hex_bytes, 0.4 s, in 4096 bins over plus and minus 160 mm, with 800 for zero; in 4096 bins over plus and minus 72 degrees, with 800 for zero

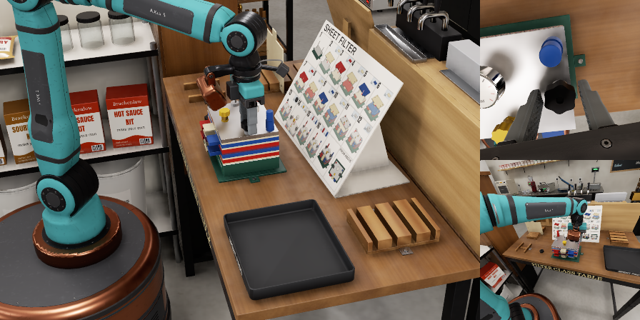R -13 764 1399, 0 100 0, 31 0 -95, 44. Camera 897, -2 52 85, 100 4 0

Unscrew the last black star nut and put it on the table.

8008008007FB7FE9A5FF1
